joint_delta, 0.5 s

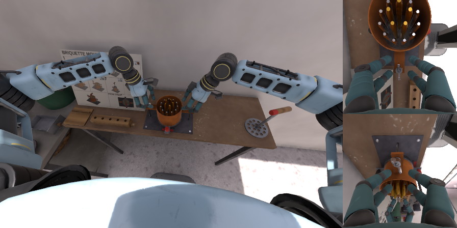R joints 87 38 -90 106 96 -68 -115, 448 -28 950, 0 39 -92, -100 0 0, 33, tips 19 -25 131, 19 25 131, -19 25 131, -19 -25 131. L joints 86 55 -89 110 96 -76 54, 450 157 938, 0 -25 -97, -100 -1 0, 34, tips 19 25 131, 19 -25 131, -19 -24 131, -19 26 131. Torso joints 684. Base. Head 7 57. Camera 123 9 1370, 53 6 -84, 12 -99 0

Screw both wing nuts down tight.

R492499496499491507499501t500500500i500500500m500500501r500499501 L469538526504548555450501t500500500i500499500m500499500r500500500 B500500500
